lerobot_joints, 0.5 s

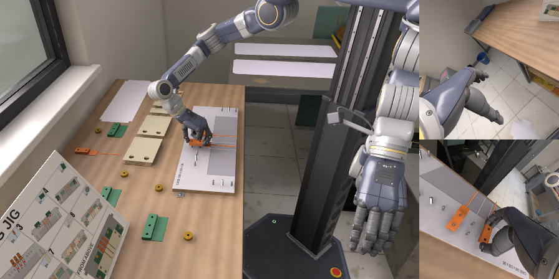R joints 78 58 -106 79 90 -93 -128, 305 -325 871, 0 0 -100, -70 71 1, 44, tips 15 15 124, 24 75 125, 6 75 126, -10 43 56, -22 42 51. L joints 8 15 7 132 -11 -110 7, 386 304 1078, 0 0 -100, -87 -50 0, 96, tips 15 12 123, 21 -106 124, 4 -106 125, -13 -107 122, -28 -104 102. Torso joints 699. Base. Camera 868 434 1578, -51 -62 -60, -78 63 1
{"right_j1.pos": 77.9, "right_j2.pos": 58.3, "right_j3.pos": -105.7, "right_j4.pos": 79.1, "right_j5.pos": 90.3, "right_j6.pos": -93.3, "right_j7.pos": -128.1, "right_grip.pos": 46, "right_thumb_x.pos": 15.3, "right_thumb_y.pos": 15.3, "right_thumb_z.pos": 124.5, "right_index_x.pos": 23.8, "right_index_y.pos": 74.8, "right_index_z.pos": 125.4, "right_middle_x.pos": 5.9, "right_middle_y.pos": 74.8, "right_middle_z.pos": 125.7, "right_ring_x.pos": -10.1, "right_ring_y.pos": 43.0, "right_ring_z.pos": 55.8, "right_little_x.pos": -21.7, "right_little_y.pos": 41.6, "right_little_z.pos": 51.3, "left_j1.pos": 7.9, "left_j2.pos": 14.6, "left_j3.pos": 7.4, "left_j4.pos": 132.1, "left_j5.pos": -10.8, "left_j6.pos": -110.0, "left_j7.pos": 7.1, "left_grip.pos": 100, "left_thumb_x.pos": 15.0, "left_thumb_y.pos": 12.0, "left_thumb_z.pos": 123.1, "left_index_x.pos": 21.1, "left_index_y.pos": -105.7, "left_index_z.pos": 124.2, "left_middle_x.pos": 4.0, "left_middle_y.pos": -106.2, "left_middle_z.pos": 125.3, "left_ring_x.pos": -12.6, "left_ring_y.pos": -106.9, "left_ring_z.pos": 121.5, "left_little_x.pos": -28.2, "left_little_y.pos": -104.4, "left_little_z.pos": 102.2, "t1.pos": 699.5, "forward.pos": 0.0, "left.pos": 0.0, "turn_left.pos": 0.0}

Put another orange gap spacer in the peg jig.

{"right_j1.pos": 77.0, "right_j2.pos": 57.2, "right_j3.pos": -107.2, "right_j4.pos": 76.5, "right_j5.pos": 89.6, "right_j6.pos": -90.9, "right_j7.pos": -129.7, "right_grip.pos": 31, "right_thumb_x.pos": 17.2, "right_thumb_y.pos": 38.7, "right_thumb_z.pos": 120.3, "right_index_x.pos": 22.7, "right_index_y.pos": 63.1, "right_index_z.pos": 123.4, "right_middle_x.pos": 5.6, "right_middle_y.pos": 62.9, "right_middle_z.pos": 122.5, "right_ring_x.pos": -10.4, "right_ring_y.pos": 42.4, "right_ring_z.pos": 55.9, "right_little_x.pos": -21.1, "right_little_y.pos": 41.0, "right_little_z.pos": 51.7, "left_j1.pos": 8.0, "left_j2.pos": 14.5, "left_j3.pos": 7.4, "left_j4.pos": 132.0, "left_j5.pos": -10.8, "left_j6.pos": -109.8, "left_j7.pos": 7.1, "left_grip.pos": 100, "left_thumb_x.pos": 15.0, "left_thumb_y.pos": 12.0, "left_thumb_z.pos": 123.1, "left_index_x.pos": 21.1, "left_index_y.pos": -105.7, "left_index_z.pos": 124.2, "left_middle_x.pos": 4.0, "left_middle_y.pos": -106.2, "left_middle_z.pos": 125.3, "left_ring_x.pos": -12.6, "left_ring_y.pos": -106.9, "left_ring_z.pos": 121.5, "left_little_x.pos": -28.2, "left_little_y.pos": -104.4, "left_little_z.pos": 102.2, "t1.pos": 700.1, "forward.pos": 0.1, "left.pos": 0.0, "turn_left.pos": 0.0}
